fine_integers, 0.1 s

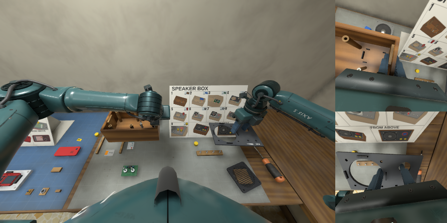R 437 -332 153, -1 1 -100, 23 -97 -1, 46. L 466 47 204, 57 0 -82, 3 -100 2, 15. Base. Head 0 43. Camera 113 0 570, 73 0 -68, 0 -100 0
43728,-33242,15291,-31130,-3687,159,4603,46555,4709,20405,29858,488,9299,1489,0,0,0,12,7512

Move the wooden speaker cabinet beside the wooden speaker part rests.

43696,-33262,15371,-31125,-3682,147,3610,44129,104,19574,29990,312,9316,38,-18,-5,0,11,7507
